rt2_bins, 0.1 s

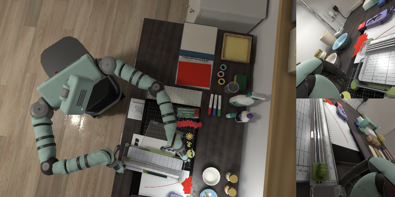R 691 -55 30, 3 0 -100, 100 -6 3, 14, tips 10 24 105, 19 51 107, 4 51 106. L 847 273 50, 14 1 -99, -99 -7 -14, 48, tips 12 -9 105, 18 -70 105, 3 -70 105. Camera 594 212 1238, -12 8 -99, 58 82 0

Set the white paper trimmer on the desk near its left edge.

0 127 128 129 128 128 128 255 128 130 126 128 126 126 128 127 128 128 128 128 128 128 128 103 128 128 128 128 128 128 128 128 128
